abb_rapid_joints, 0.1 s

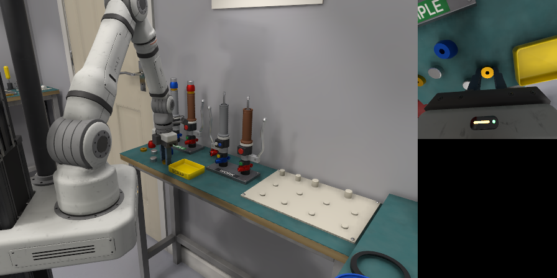R joints -61 34 123 0 24 34, 272 381 7, 0 0 -100, 45 -89 0, 27. Torso joints 419. Camera 223 -719 499, 18 92 -35, 98 -20 0
MoveAbsJ [-60.9,33.9,122.7,0.1,23.6,33.9], vmax, fine, tool0;
g_MoveTo 26.8;
Set_torso [419.3];

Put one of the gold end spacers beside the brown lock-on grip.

g_MoveTo 16.6;
